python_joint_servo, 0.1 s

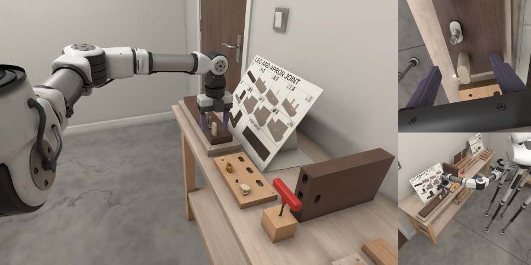R joints -59 94 98 81 84 83 93, 803 190 87, 0 0 -100, 91 -42 0, 71. Torso joints 649. Base. Camera 274 -323 507, 57 64 -52, 74 -67 -2
arm.servo_j([-1.022, 1.649, 1.713, 1.406, 1.465, 1.445, 1.630])
arm.gripper.move(0.071)
torso.move(0.649)
base.move(0.000, 0.000, 0.000)

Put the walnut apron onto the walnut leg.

arm.servo_j([-1.022, 1.649, 1.713, 1.408, 1.466, 1.445, 1.628])
arm.gripper.move(0.076)
